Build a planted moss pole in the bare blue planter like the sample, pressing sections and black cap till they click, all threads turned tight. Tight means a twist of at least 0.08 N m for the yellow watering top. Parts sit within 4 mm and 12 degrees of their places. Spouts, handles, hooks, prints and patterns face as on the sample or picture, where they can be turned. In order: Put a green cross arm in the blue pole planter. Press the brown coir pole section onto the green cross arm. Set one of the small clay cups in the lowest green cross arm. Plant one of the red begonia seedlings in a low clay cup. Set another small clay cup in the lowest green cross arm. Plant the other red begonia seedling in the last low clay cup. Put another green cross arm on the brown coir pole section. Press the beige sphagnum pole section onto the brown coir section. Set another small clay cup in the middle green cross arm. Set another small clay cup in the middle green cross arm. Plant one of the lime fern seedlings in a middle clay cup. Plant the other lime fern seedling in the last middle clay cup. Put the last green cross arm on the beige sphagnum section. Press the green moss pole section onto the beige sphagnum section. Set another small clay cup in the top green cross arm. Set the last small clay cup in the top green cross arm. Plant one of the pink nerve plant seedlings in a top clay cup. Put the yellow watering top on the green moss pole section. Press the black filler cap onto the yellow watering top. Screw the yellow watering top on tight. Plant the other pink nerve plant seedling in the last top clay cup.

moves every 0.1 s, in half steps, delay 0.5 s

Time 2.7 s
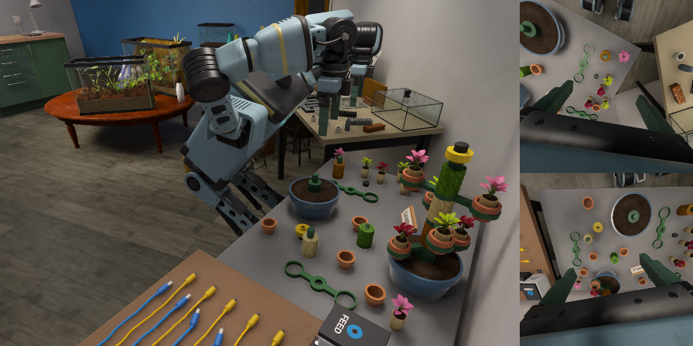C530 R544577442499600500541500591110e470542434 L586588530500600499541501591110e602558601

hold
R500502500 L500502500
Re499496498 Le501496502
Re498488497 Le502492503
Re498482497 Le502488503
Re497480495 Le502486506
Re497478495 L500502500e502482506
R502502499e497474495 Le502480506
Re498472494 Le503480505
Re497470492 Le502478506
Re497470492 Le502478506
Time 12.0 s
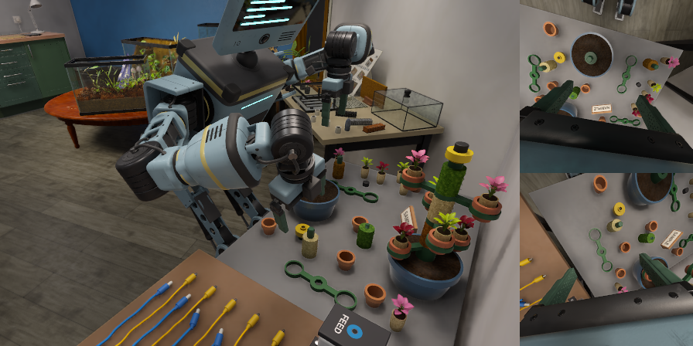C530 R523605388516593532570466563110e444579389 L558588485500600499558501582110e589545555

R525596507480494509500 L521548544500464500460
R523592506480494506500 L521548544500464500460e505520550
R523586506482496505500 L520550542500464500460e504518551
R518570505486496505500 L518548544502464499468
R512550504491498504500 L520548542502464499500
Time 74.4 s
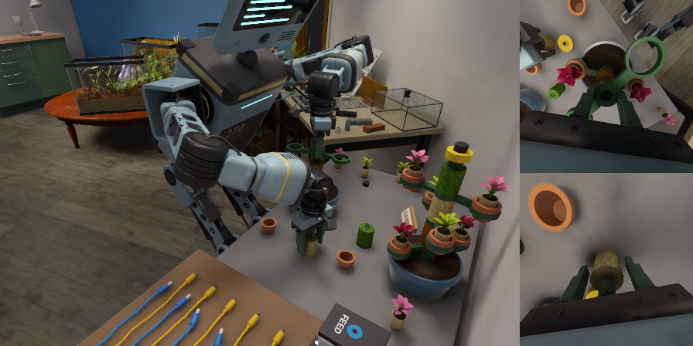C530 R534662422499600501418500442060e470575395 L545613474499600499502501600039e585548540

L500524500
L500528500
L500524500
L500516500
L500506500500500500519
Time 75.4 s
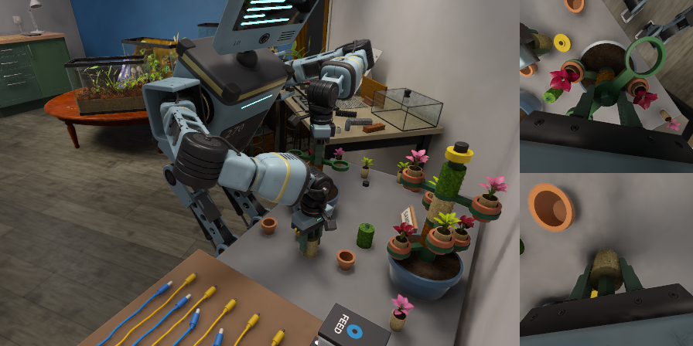C530 R534662422499600501418500442043e470575395 L545619474499600499502501600040e586552539

R498472501 L504474502e496480508
R498442504e485466496 L516450506500496500500
R492416513500498500500e483454497 L546452514500484500500
R484408523500496500500e480450499 L578474521500472500500e508496526
R479408536500496500500e481452501 L594496527500466500500
R477410548500496500500e486450505 L596506526500464500500
R474420561 L594516527500462500500
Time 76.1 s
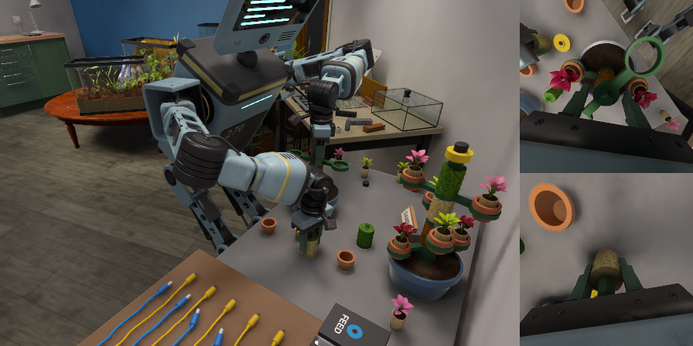C530 R534660422499600501418500442043e469574394 L545617474499600500502501600058e585550540

R476424568500496500500 L594518527500464500500
R482428573500496500500 L596522526502464499500
R487434580501496502500 L593526526502464499510
R495438584501496502500e537454528 L593526526501464497500e510514532
R502440584500496500500e547452536 L593528526499464498500e507514527
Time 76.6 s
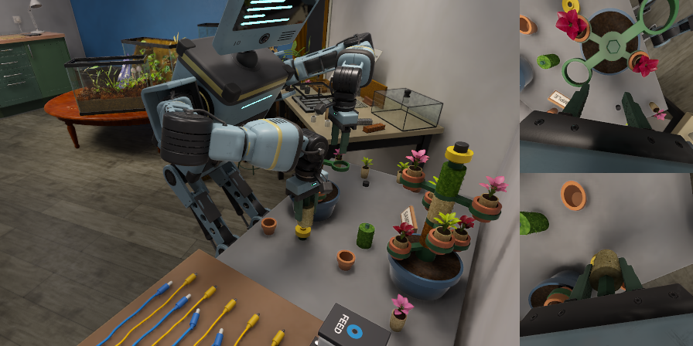C530 R530636429500600501420501440043e464561394 L565611480499600499478500597058e590549553

R513444586500496500500e554454543 L591530527499464498500
R523448586500496500500e560460548 L590532525500464500500
R532452582500496500500e562466554 L590532525502464499500
R538456576500496500500e557470555 L590534525502464499500
R536466560500496500500e547478547 L590536525499464498500
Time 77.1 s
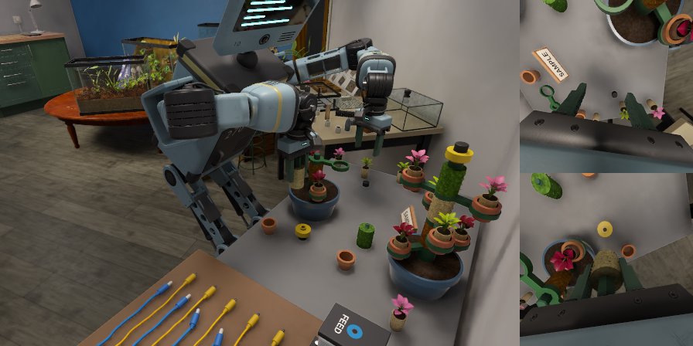C530 R526617450500600500422500437043e469550399 L590617487499600500446500584068e594554564

R531474542e534486535 L589536523499466498500
R516488520502498499500e516496516 L586540523502466499500
Re503498505 L585544521502464499500
L581550522499464498500
R500500500 L572552520499466498500
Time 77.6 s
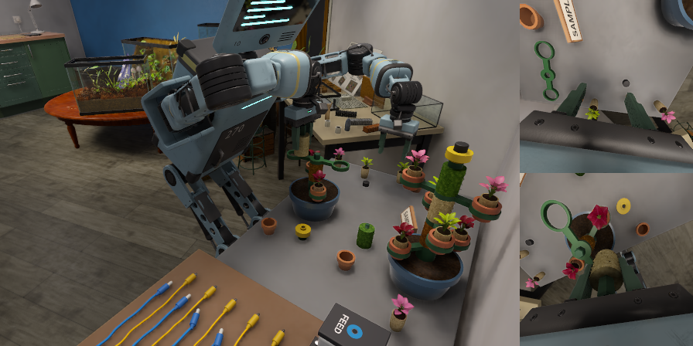C530 R532603472500600499425500434043e485539413 L615626494499600500421499561068e596560568

L552550515501474497500
L529542507501482497500
L513524501500490500500
L503508498500496500500
hold
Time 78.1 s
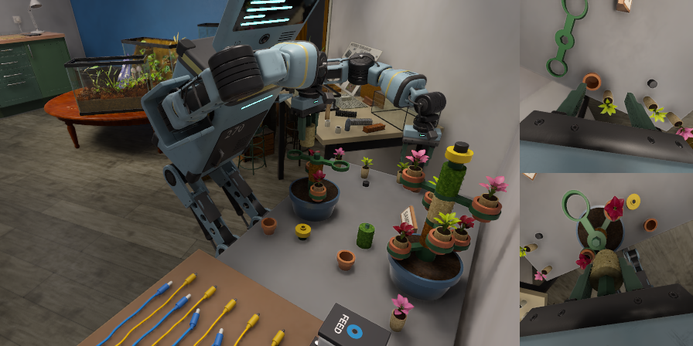C530 R536600477500600500426500433043e489537417 L639637501499600500405499531068e597569564

hold
R522504490501500502500 L500518500
R544510482502502503500 L500540500
R542518483 L500552500
R529524490 L500550500
